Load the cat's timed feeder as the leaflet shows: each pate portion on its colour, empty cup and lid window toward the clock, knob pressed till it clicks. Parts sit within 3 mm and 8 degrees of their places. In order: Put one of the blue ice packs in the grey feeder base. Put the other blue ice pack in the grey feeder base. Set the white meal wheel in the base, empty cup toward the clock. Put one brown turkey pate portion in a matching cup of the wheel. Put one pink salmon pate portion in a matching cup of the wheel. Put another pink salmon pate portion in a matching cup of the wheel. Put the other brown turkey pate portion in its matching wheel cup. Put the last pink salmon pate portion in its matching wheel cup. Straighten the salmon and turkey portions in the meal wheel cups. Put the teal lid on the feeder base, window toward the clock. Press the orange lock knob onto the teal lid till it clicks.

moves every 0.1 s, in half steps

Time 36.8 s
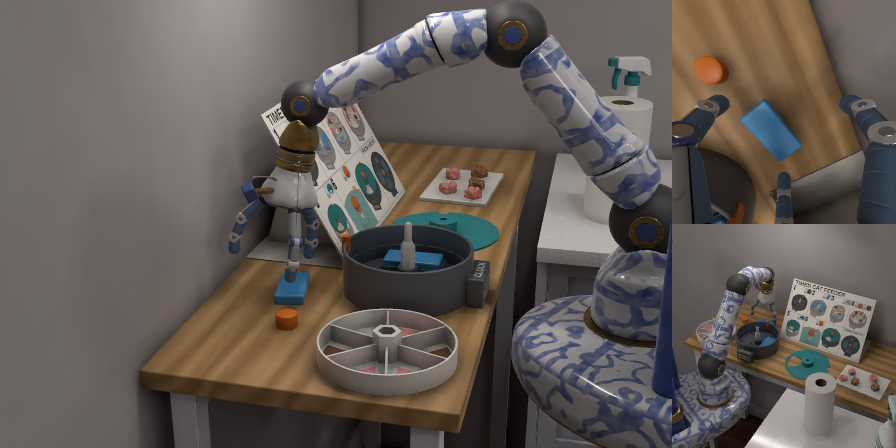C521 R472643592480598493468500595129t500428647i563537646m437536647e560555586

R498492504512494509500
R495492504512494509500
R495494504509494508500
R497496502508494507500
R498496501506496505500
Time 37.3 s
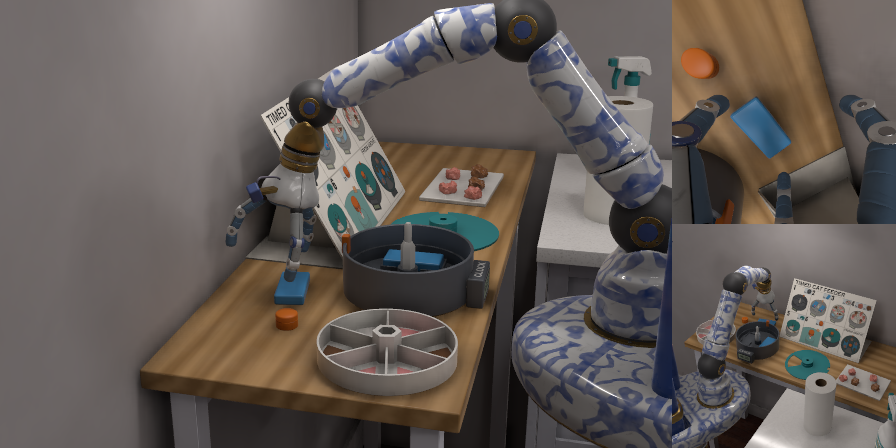C521 R471642593474596500463490592129t500428647i563537646m437536647e563553583

R498496501505496504500
R498498501504498502500
hold
hold
hold
R500512503500498500500
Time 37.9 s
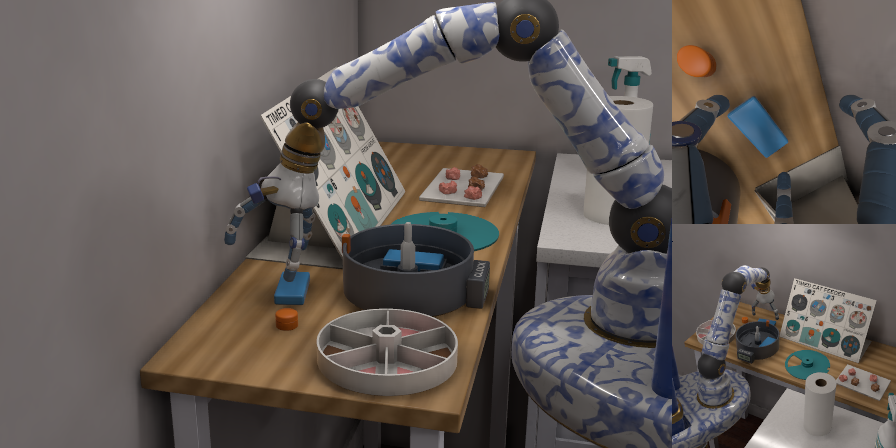C521 R471641593472596502462487592129t500428647i563537646m437536647e563552582

R498526504499496498500
R497542502
R498548501500498500500
R500544500
R500532500t500501500i497498500m502499500
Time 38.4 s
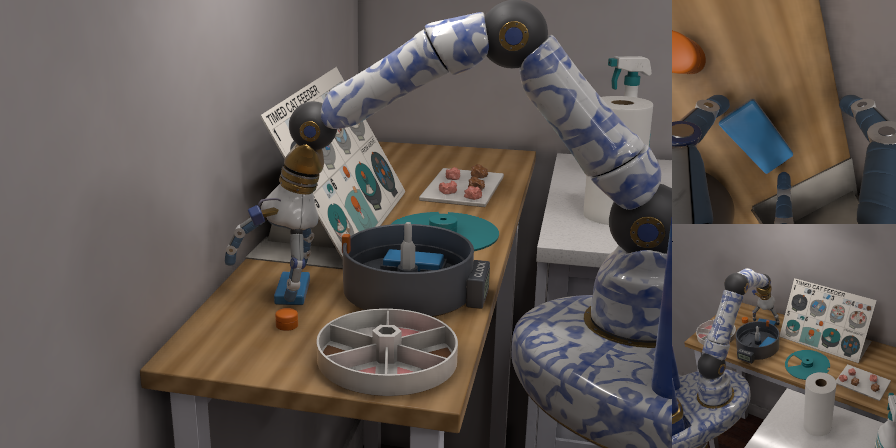C521 R471651593473596501460488591129t500428647i563537646m437536647e560555584

R500518500t500506500i492495500m507496500
R502508499t500510500i490494500m510494500
R500502500t500509500i495497500
Rt500506500i496498500
Rt500497501i495497501m504498501
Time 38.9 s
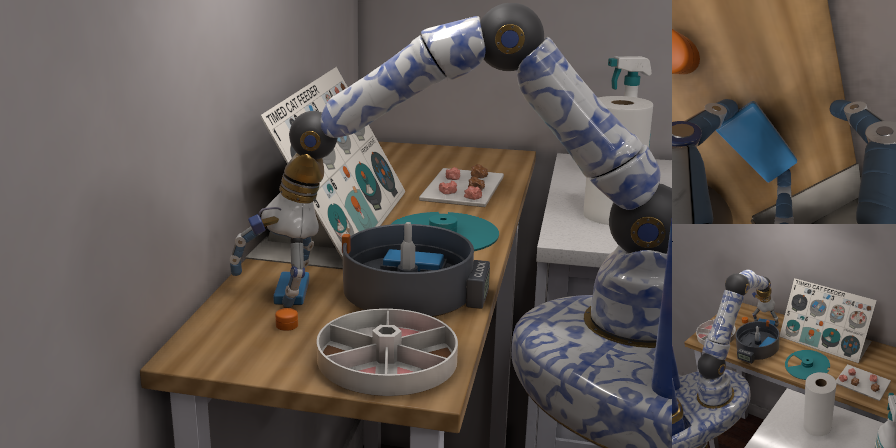C521 R471654593473596502460487591110t500437647i554531646m446532647e559556584

Rt500503501i486492501m513492501
R501496502t500512501i479488499m521487500
R500482500502498499500t500516500i481489498m519487499
R503464498t500517500i485491497m517484497
R511446494504492502500t500515499i496498499m509484498
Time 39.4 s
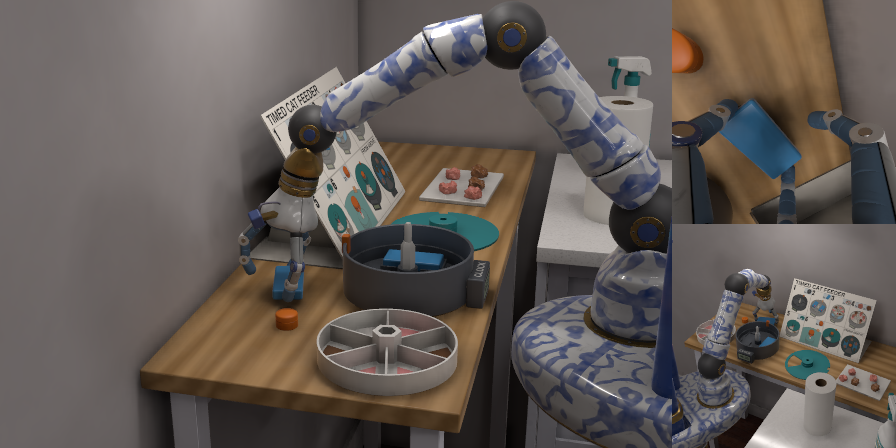C521 R471650593473596502459487590087t500437647i531518645m455533647e560555584

R518436494505486504500t500511500i504503501m504484499
R527434492506482505500t500509500i509505502m503486500
R530436490508478504500t501506500i509505501m504488500
R536438488510472503500t500505500i507504500m505491500
R540440487510468503500t500505500i506503500m505492500
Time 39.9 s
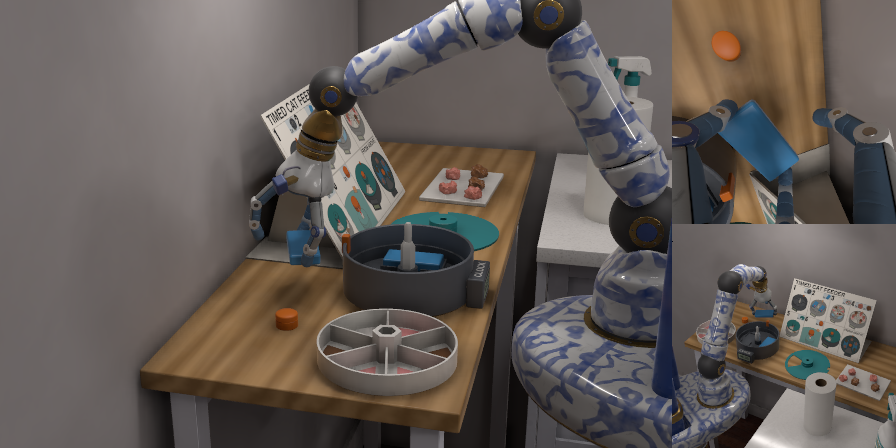C521 R477634591469595503445479581096t500437646i539522646m450531647e572546581

R545450483508464501500t500505500m504493500
R548462484506462498500t500504500i503502500m504494500
R548474484505462496500i502502500
R548482484504462495500t500504501i502501500
R548486484504462495500i502501500m504495500
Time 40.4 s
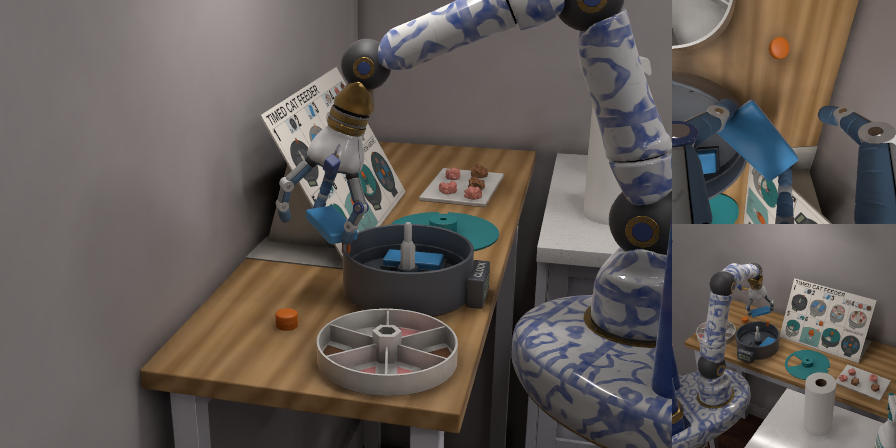C521 R489625586469595498421476557100t500436646i543525646m449531647e585541578

R546490485502462496500
R548492484500460497500
R548492484500460497500
R549492485500460497500
R546494485500460497500
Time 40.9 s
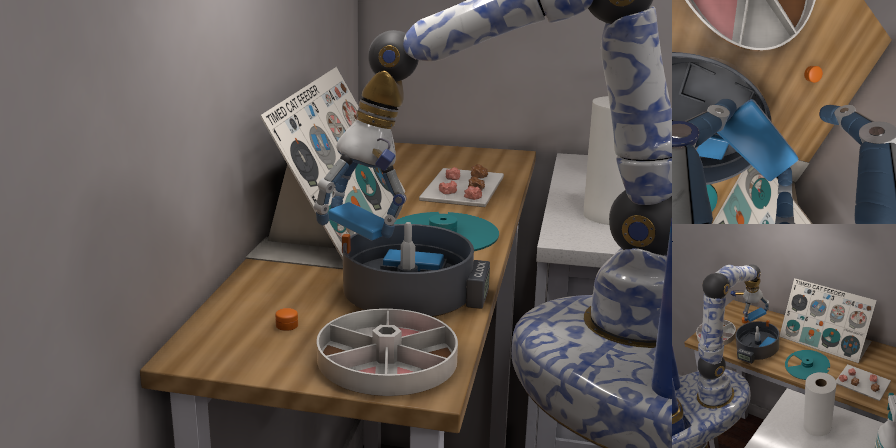C521 R502623582473596489406477526101t500436646i544526646m449531647e595538575

R546498485498460497500t500504500
R545502486493462498500
R544508489489462498500
R542514488487464500500
R539518488486466498500
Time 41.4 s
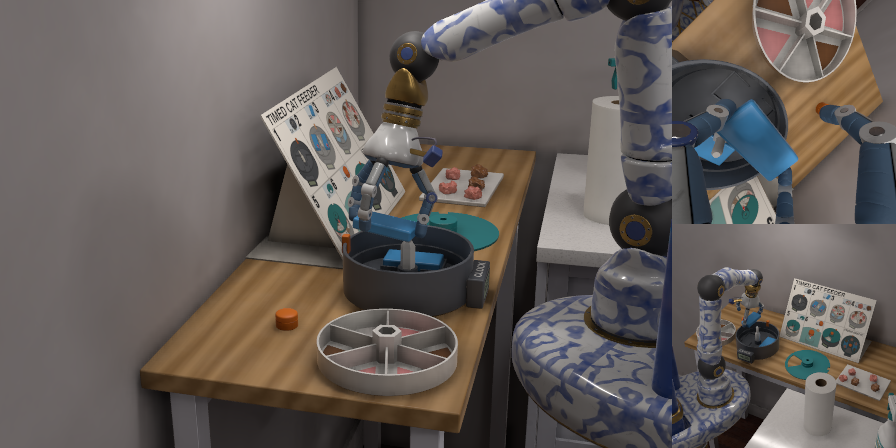C521 R514624577479595475403477494101t500435646i544526646m449531646e600537573

R534520489484470499500
R525524493487478500500
R516526498493488500500
R507518500497494500500
hold
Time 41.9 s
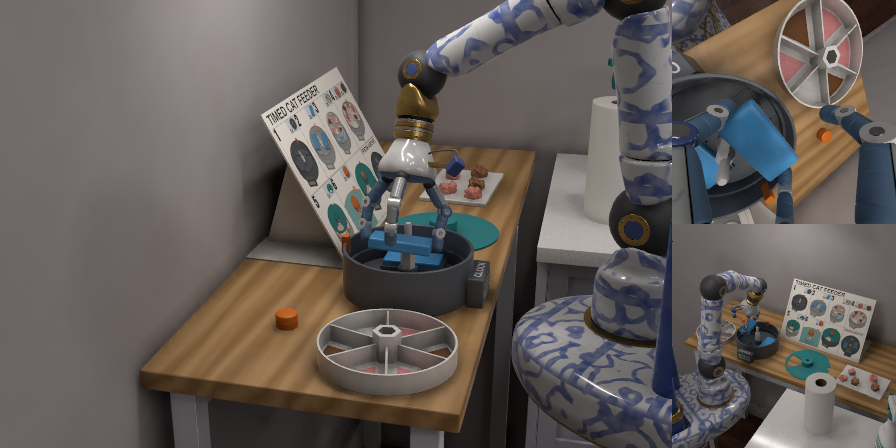C521 R519630575484592463405476480101t500435646i544526646m449531646e598537575

hold
hold
R496516498498504497500
R495536496495508496500
R496554498493506498500
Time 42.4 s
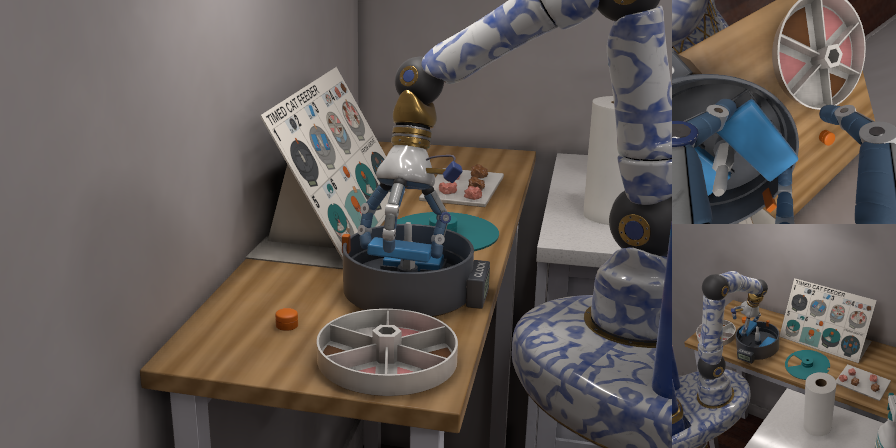C521 R519633575485591462404477482101t500435646i544526646m449531646e596538577

R500560500497504500500
R500552500
R502538499500500500500
R504522499499500498500
R507510500499500496500
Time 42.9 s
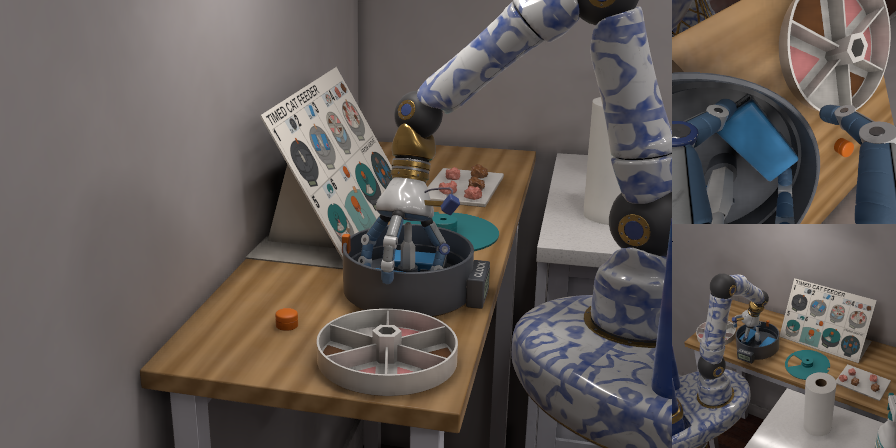C521 R519645574485591460404477484101t500435646i544526646m449531646e590540581

R503504500500500493500
R500504503498500491500
R499504506501500492500
R498502504506500495500
R499504498514500495500
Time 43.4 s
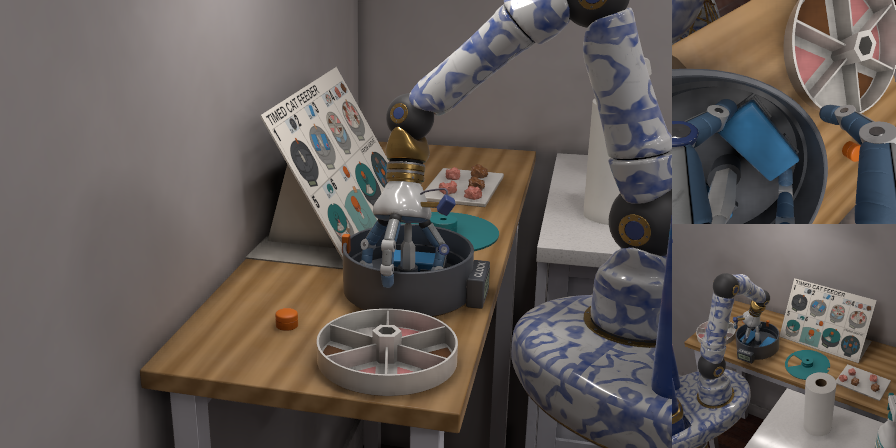C521 R519646575491592461403483484101t500436646i544526646m449532646e588541583

R497508492519500495500t500503500m502496500
R497508492515500496500t500501500m501499500
Rt500499500m499500500
Rt500499500i501501500m499501500
R498498501t500498500i502501500m498501500
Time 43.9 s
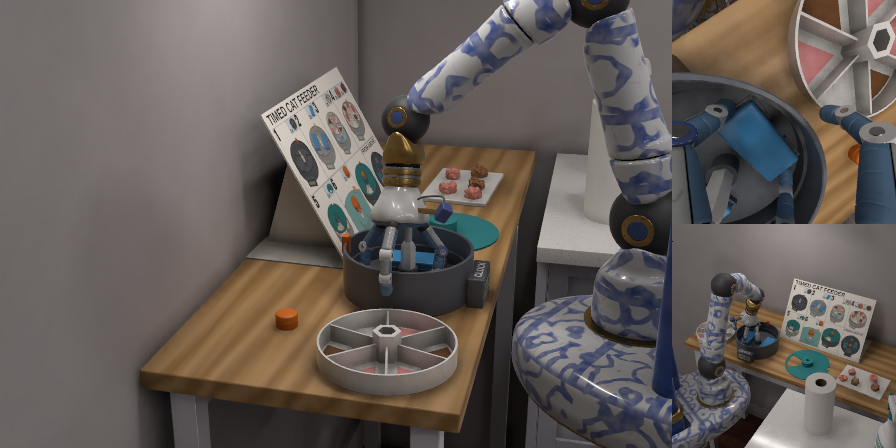C521 R519648574493595470402488482103t500435646i544526646m448533646e587540581

Rt500498500i503502500m498501500
Rt500495500i507504500m495502500
R500500500t500492500i515508500m491504500
Rt500495500m492502500
Rt500500501i509505500m496501500
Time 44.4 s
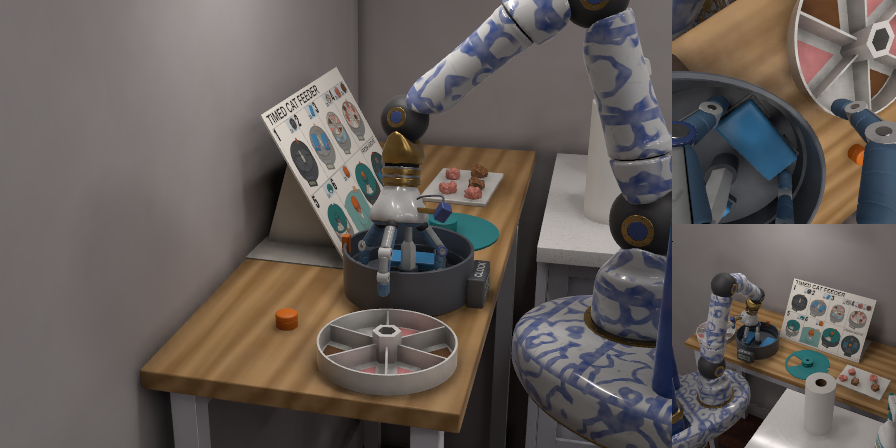C521 R519648574493595470402488482124t500427646i558533647m440536646e587540581

hold
Rt500502500i501501500m500499500
hold
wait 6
R500494500
R500488500
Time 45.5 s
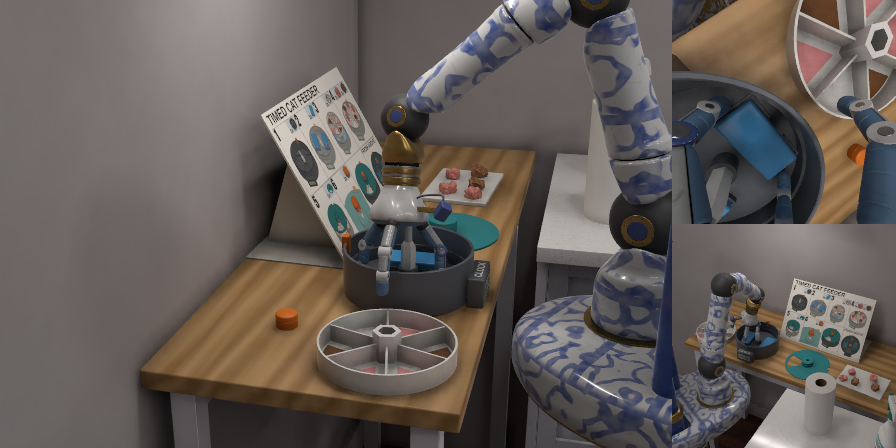C521 R519647574493595470402488482125t500429646i561535647m439535646e587540581

R502474499
R502460499t500503500i498499500m503498500
R500436500t500509500i493496500m508496500
R499418496501500502500t500512500i490494500m511494500
R498416474505496504500i490494500m511494500
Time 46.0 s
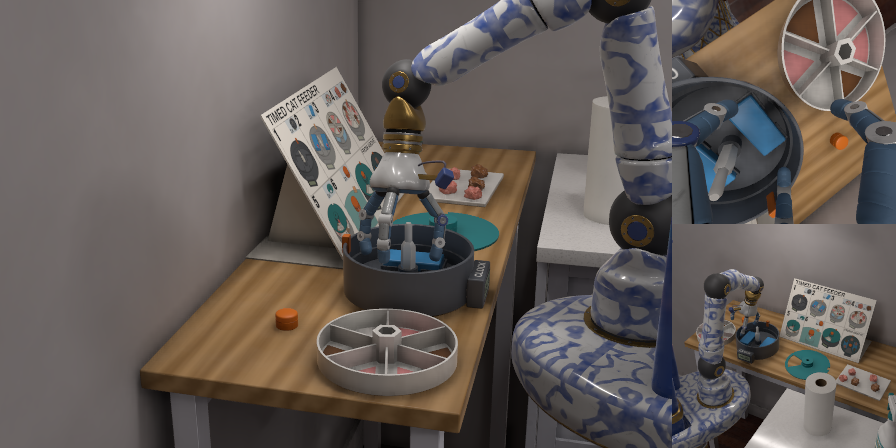C521 R519632574492595471402487482106t500439646i553531647m448530646e594538577

R496430445512490506500t500506500i490494500m511494500
R491454416518486507500t500504500i490494500m511494500
R488476396522482509500t500505500i490494500m511494500
R488490386523480510500t500507500i490494500m510494500
R488496386523478507500t500509500i490494500m510494500
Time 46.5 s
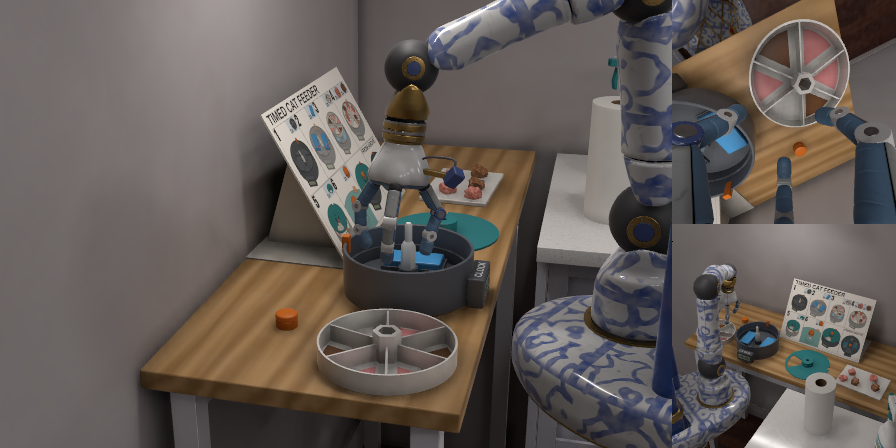C521 R516624550489599487407485465076t500448646i538522647m464521646e599537569

R490512402519482495500t500509500i489494500m510494500
R489530420516484485500t500511500i491495500m504497500
R492538450509490486500t500512500i495497500m504497500
R496534475504496492500t500512500i497498500
R502520493500498497500t500501500i495497499m505497499
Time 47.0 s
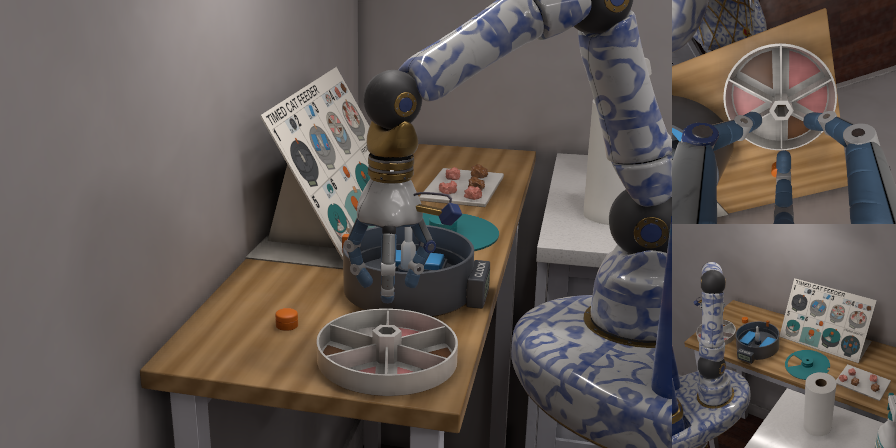C521 R514631536499600497410498456050t500466646i528516647m472516646e585540569

Rt500505498i488493496m512494496
Rt500501500i499500500m500501500
Rt500507499i495497498m505497499
R498502501t500500501i506503502m495503502
R498518501t500500501
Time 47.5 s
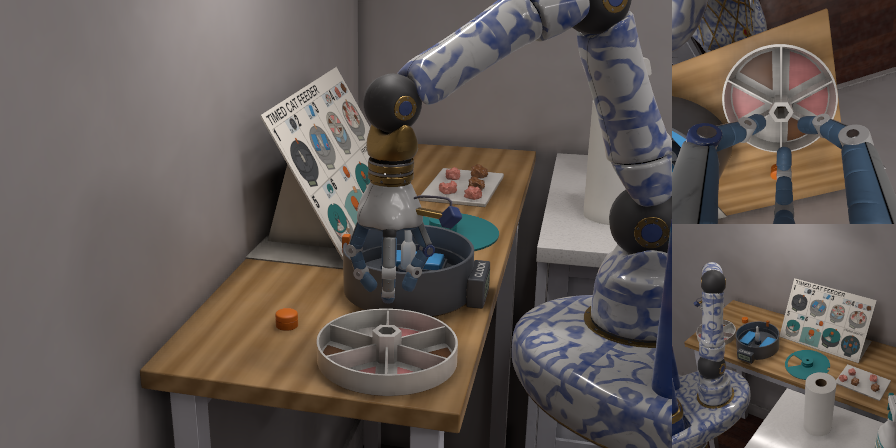C521 R514632536499600497411497455042t500469646i524514646m476514646e584541570

R500538503500502500500t500499501
R498558504
R498568504i501501500
R500562503
R501546502t500503500i497499500m502499500
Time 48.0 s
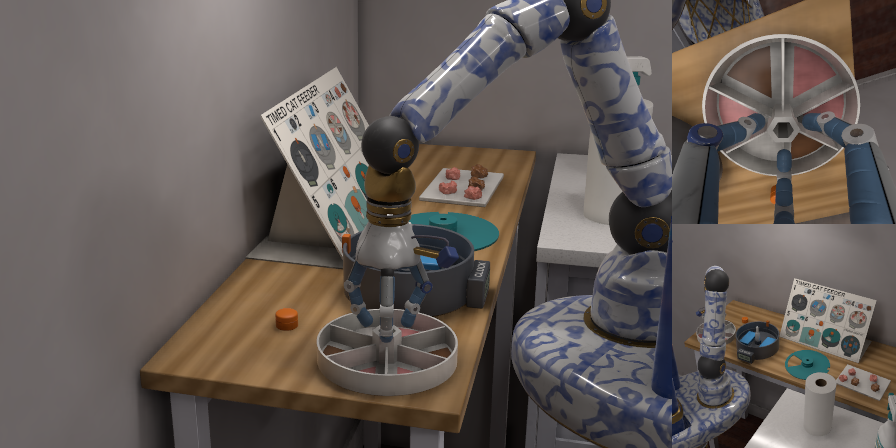C521 R514646537499600497410498456047t500468647i527516647m473516646e578543570

R500526500t500508500i492496500m507496500
R500510500t500512500i490494500m510494500
R500502500t500509497i489493496m511494496
Rt500519490i476486485m524486486
Rt500530481i463479470m536479471
